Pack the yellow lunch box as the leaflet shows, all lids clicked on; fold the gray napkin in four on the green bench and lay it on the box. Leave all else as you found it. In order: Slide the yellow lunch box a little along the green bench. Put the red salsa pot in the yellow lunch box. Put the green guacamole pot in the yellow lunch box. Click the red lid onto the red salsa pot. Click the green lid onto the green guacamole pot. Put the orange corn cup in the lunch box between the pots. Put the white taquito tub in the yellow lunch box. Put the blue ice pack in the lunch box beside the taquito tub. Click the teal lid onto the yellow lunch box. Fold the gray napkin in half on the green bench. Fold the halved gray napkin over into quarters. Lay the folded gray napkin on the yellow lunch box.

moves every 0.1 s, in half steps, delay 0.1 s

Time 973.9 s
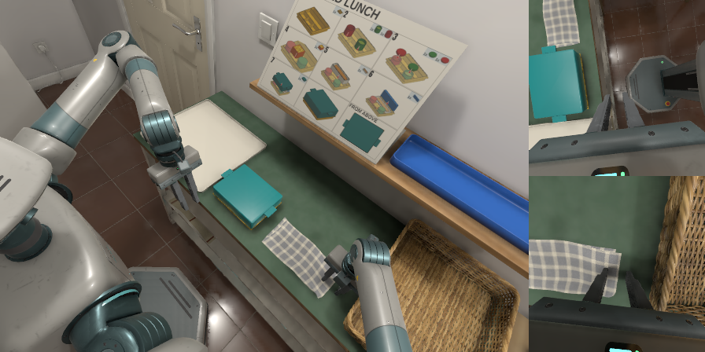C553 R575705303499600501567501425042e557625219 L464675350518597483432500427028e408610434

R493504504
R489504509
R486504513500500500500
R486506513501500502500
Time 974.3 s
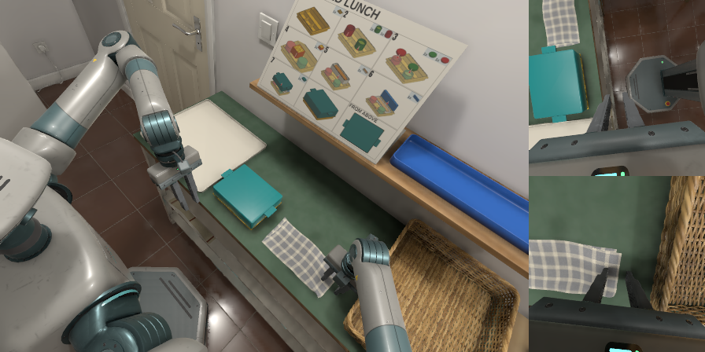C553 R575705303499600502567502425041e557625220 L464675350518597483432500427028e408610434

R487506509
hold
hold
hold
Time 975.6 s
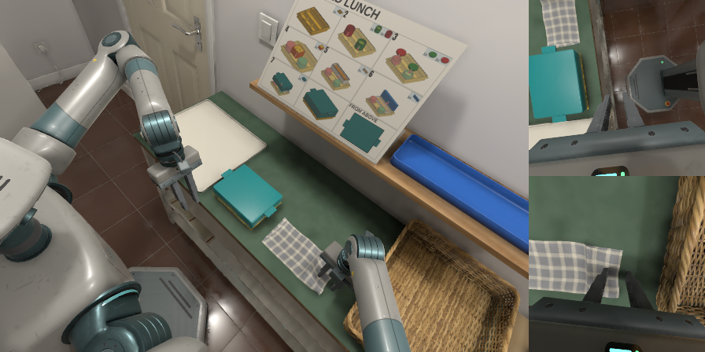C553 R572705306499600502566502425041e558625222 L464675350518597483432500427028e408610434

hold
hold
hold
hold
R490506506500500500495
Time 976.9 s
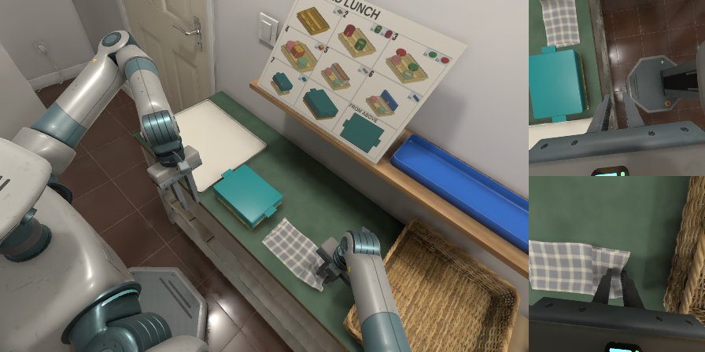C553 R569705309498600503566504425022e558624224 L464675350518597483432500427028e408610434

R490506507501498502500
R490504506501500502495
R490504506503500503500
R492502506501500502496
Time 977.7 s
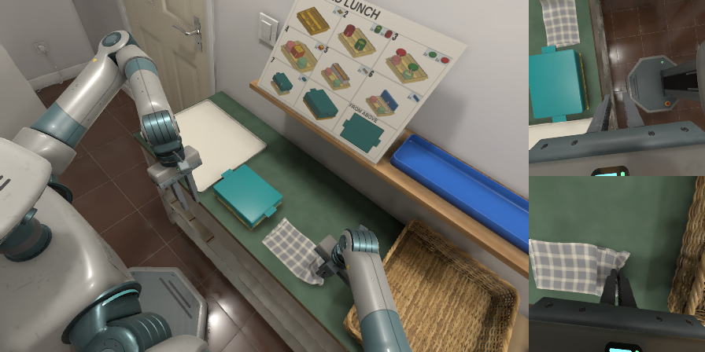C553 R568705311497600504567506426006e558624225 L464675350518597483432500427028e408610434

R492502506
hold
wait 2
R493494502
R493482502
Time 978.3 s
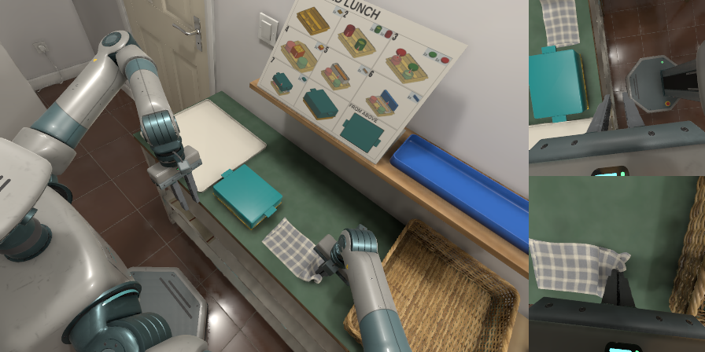C553 R567705311497600505567506426002e559624225 L464675350518597483432500427028e408610434

R496462501
R498440499
R501430498
R501430496e495472503
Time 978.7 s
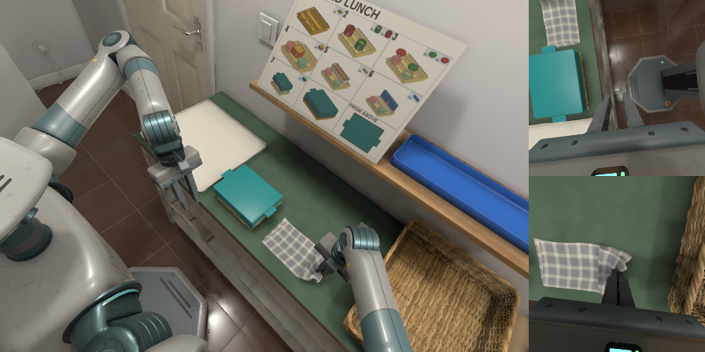C553 R567700312496600505567506426002e558623224 L464675350518597483432500427028e408610434

R501448496
hold
hold
hold
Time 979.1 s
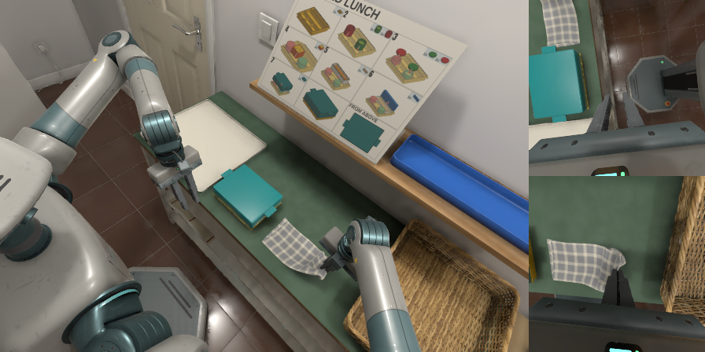C553 R567692311496600505566506426002e557619224 L464675350518597483432500427028e408610434

hold
hold
R507484490
R519472478
R527458472
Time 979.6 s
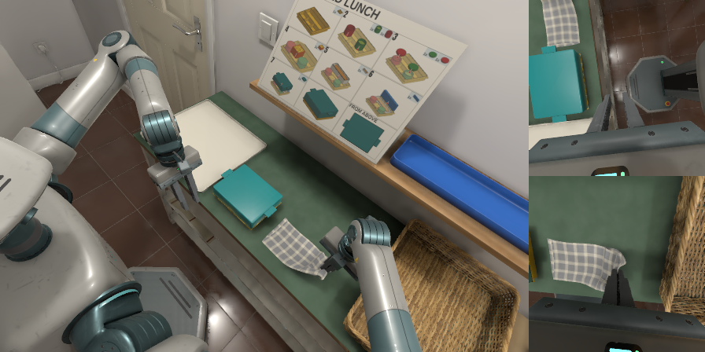C553 R568691311496600505567506426002e557619223 L464675350518597483432500427028e408610434

R530452469
R527450472
R524450476
R515462483
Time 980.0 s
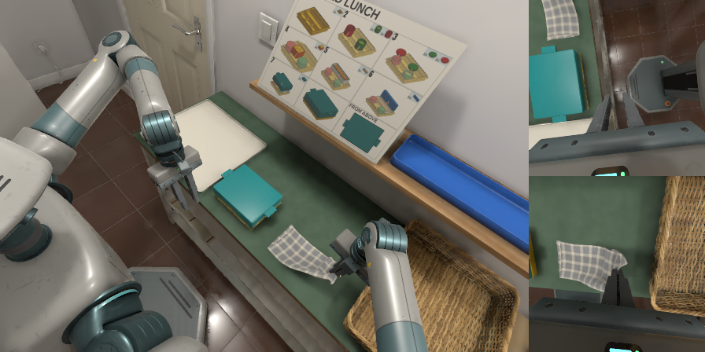C553 R572685307496600505567507426002e556619220 L464675350518597483432500427028e408610434

hold
hold
hold
hold
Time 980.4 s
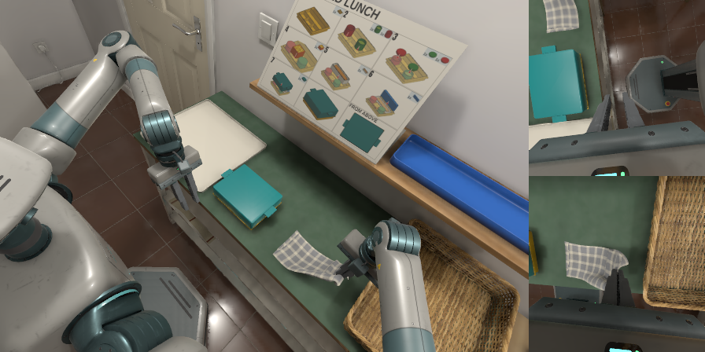C553 R575680304496600505567506426002e555618219 L464675350518597483432500427028e408610434

R476498520497500497500
R451502540493500494500
R432506558491500489500e512464566
R423510566486500484500
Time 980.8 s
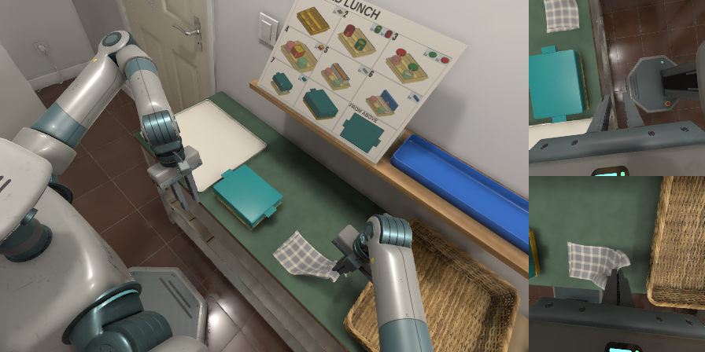C553 R572680307497600504567505425002e556617221 L464675350518597483432500427028e408610434

R423514566483500481500
R426522562481500478500
R429534559480500476500
R432544556478500475500e503464644
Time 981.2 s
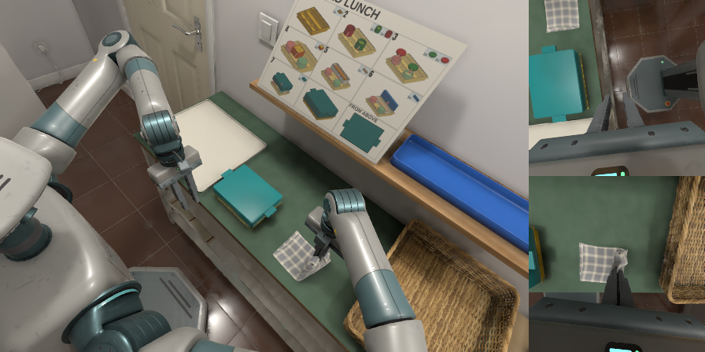C553 R559683318509599493566489426002e558610236 L464675350518597483432500427028e408610434

R437552553475500472500e497468655
R442558550475500470500e490476666
R451562542475500470500
R459560534479500473500
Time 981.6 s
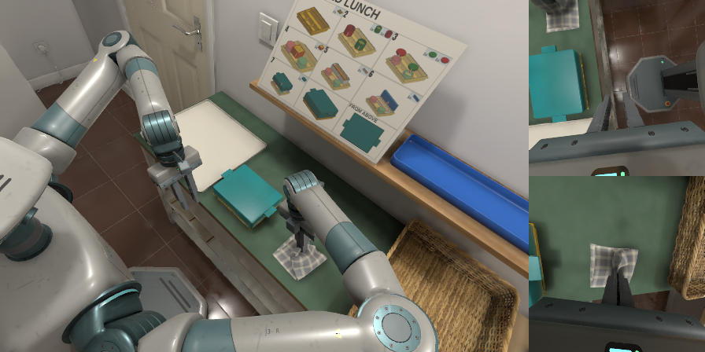C553 R550692327524595480563469429002e558605259 L464675350518597483432500427028e408610434

R471550523483498481500
R479536515487498486500
R488520507
hold
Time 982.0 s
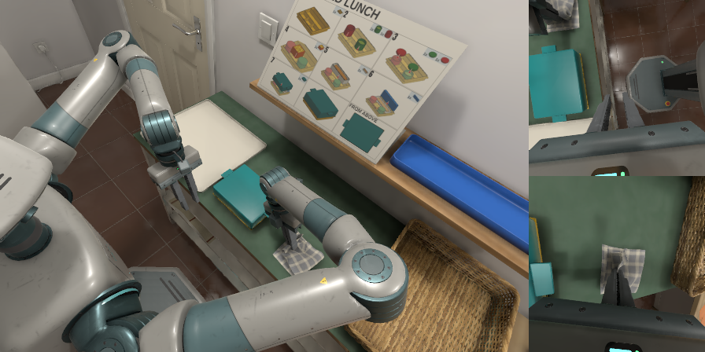C553 R545700331534589471559456433002e556605278 L464675350518597483432500427028e409609434

R498502499499500498500
hold
hold
hold
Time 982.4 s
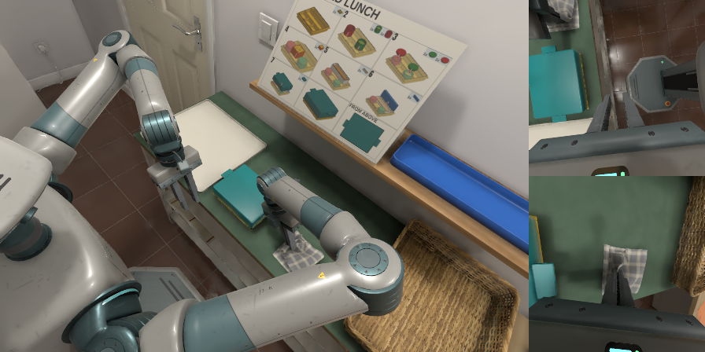C553 R545701331535589470559454433002e556606281 L464675350518597483432500427028e408609434

R498498499500500500522
hold
hold
hold
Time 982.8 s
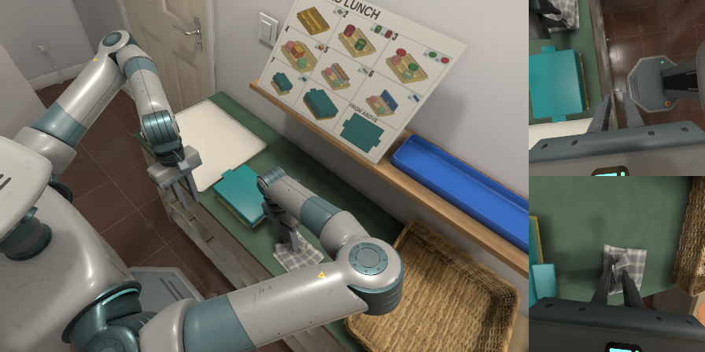C553 R545701331535589470559454433024e556606281 L464675350518597483432500427028e408610434

R487498509505500505500
R468496526514500516500
R459482534522502525500
R465458529526502526500
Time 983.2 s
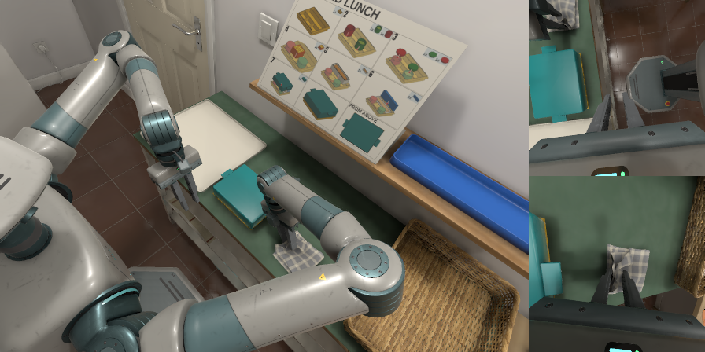C553 R543701333531591473561459432024e556606281 L464675350518597483432500427028e408610434

R479444515523510521500e507486440
R491446502519524514500e503482447
R500458492515536506500e500482456
R509466484512544503500e502490457
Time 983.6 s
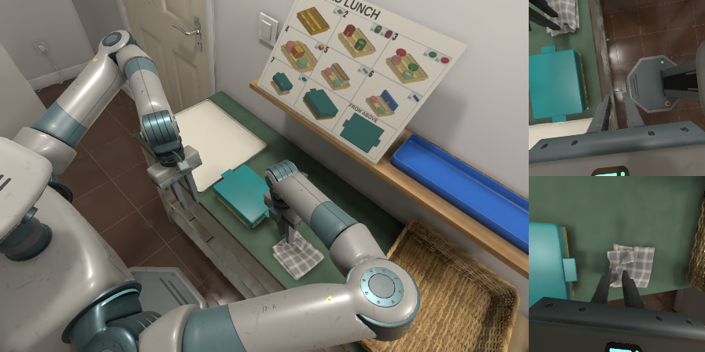C553 R540693335519597483559475423024e557605272 L464675350518597483432500427028e408610434

R513470475510546501500
R516470467510546501500
R516474465510546501500
R514478465512548501500
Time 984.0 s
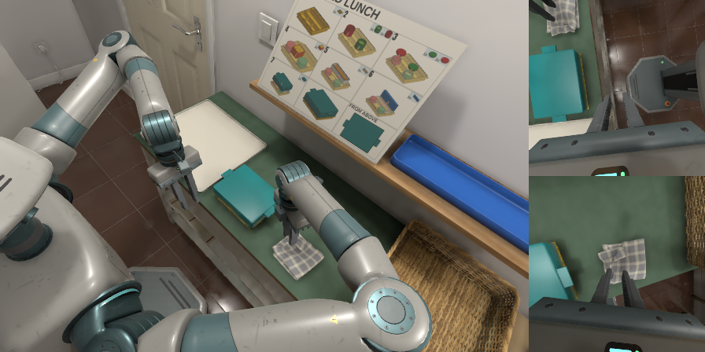C553 R542689332514598485538481410024e557603264 L464675350518597483432500427028e408610434

R511484468512548501500
R508488471510548501500
R505494474510548501500e501502459
R503496476510546501500
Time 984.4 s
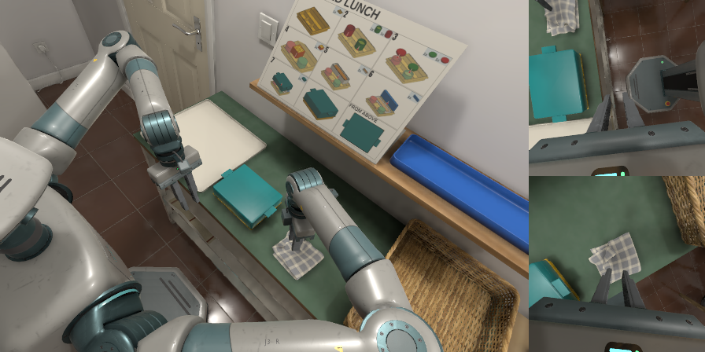C553 R544686327510599488513487402024e558604255 L464675350518597483432500427028e408610434

R500498477510546501500
R496498476510546501500
R494500477510548501500
R493500475512548501500
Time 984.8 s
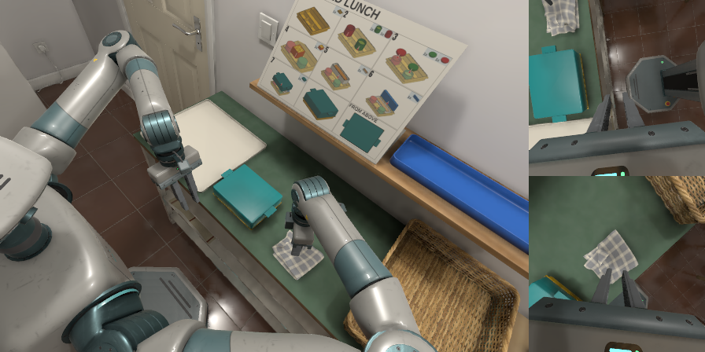C553 R544686323507599492487493401024e558605248 L464675350518597483432500427028e408610434

R493502475512548501500
R491502474510546501500e496506455
R491502474510546503500
R489504474510546503500
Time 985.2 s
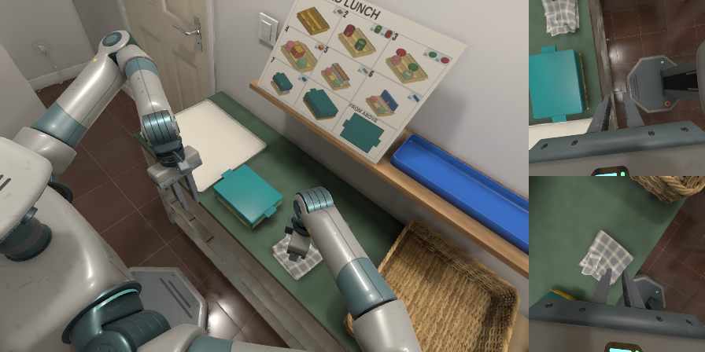C553 R543687319505600496462499407024e558607240 L464675350518597483432500427028e408610434

R487506471510548501500
R487508471510548501500
R488506478510540501500
R490504485
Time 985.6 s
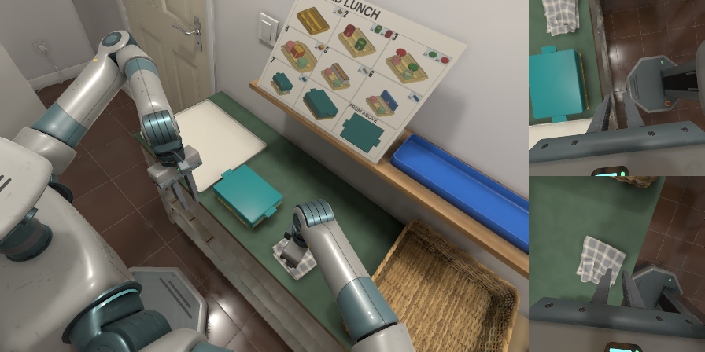C553 R542688315503600501439503420024e557609233 L464675350518597483432500427028e408610434

hold
hold
hold
hold
R518506511498484501476
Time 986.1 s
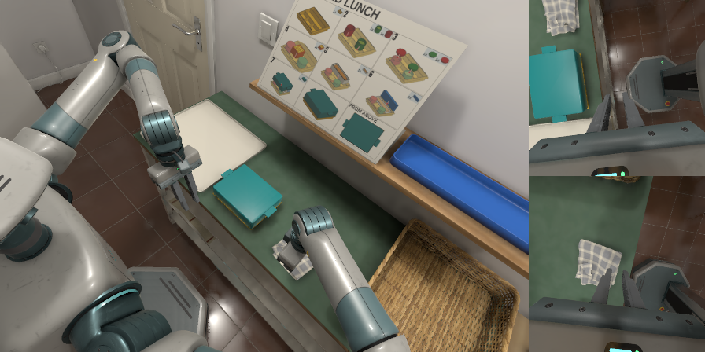C553 R541689313503600503434504425024e556610229 L464675350518597483432500427028e408610434

R537514523496470501500
R551522531495458503500e510504536
R553528534495452503500
R545536532495450503500
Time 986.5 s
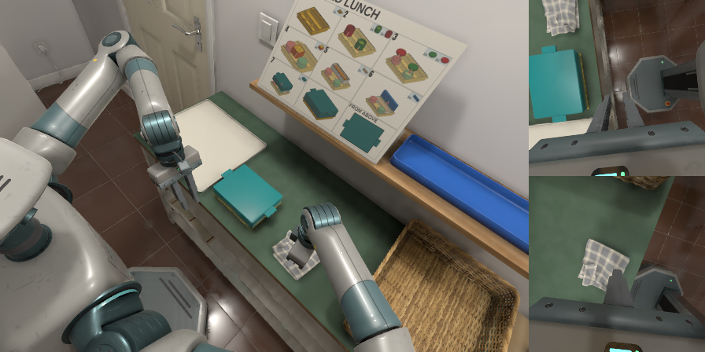C553 R547691317501600501446502416000e557611232 L464675350518597483432500427028e408610434

R537542529498448501500
R530546525498452499500
R524544519501458498500
R512538516501470498500
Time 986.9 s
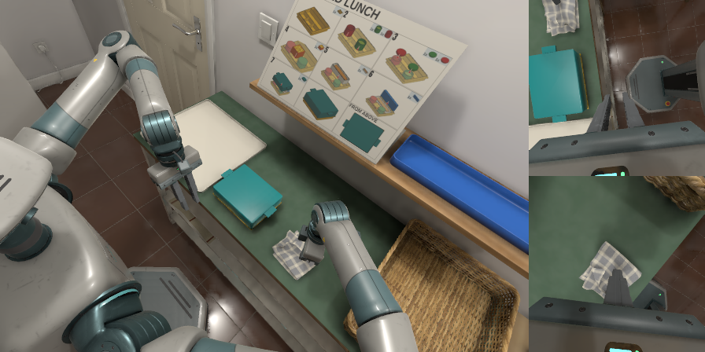C553 R553698321500600500471500404000e559614238 L464675350518597483432500427028e408610434

R506530516501480498500
R499518525500488500500
R496510536
R493502546e504490553
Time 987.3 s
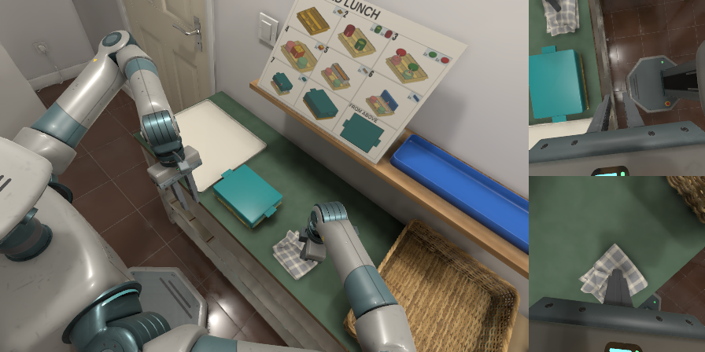C553 R555703324500600500482500402000e561616241 L464675350518597483432500427028e408610434

R493500552
R493498554
R495498555
R495496555
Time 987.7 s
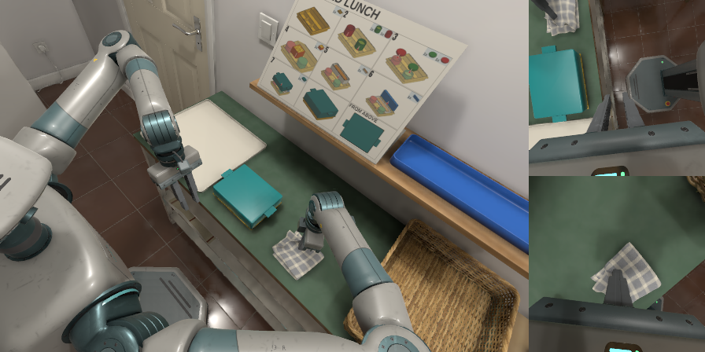C553 R554703333500600499483499402000e561615250 L464675350518597483432500427028e408610434

R495494555
R492480552501504498500
R492466541501512498500
R491444516501520498500
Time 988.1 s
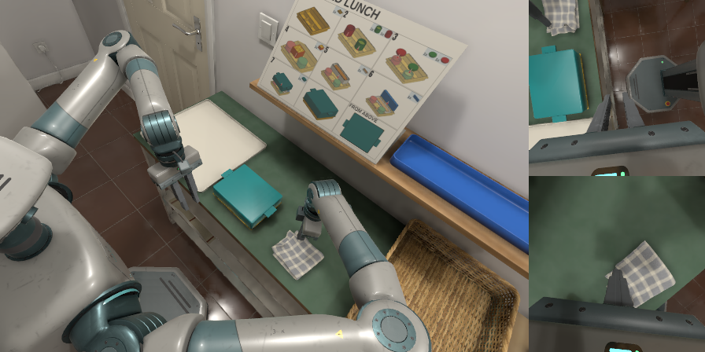C553 R554702341500600499482499402000e561614258 L464675350518597483432500427028e408609434

R492434491502524501500e489464487
R493446481502520501500e491472479
R496466486e496484486
hold
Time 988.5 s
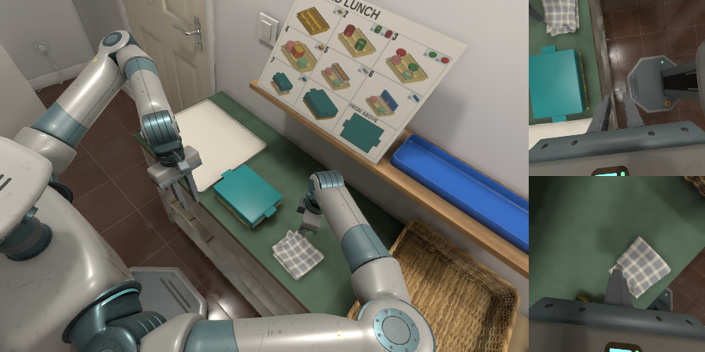C553 R553693341500600500471500404000e560609258 L464675350518597483432500427028e408610434

hold
R498498499
hold
R495496495500502500540
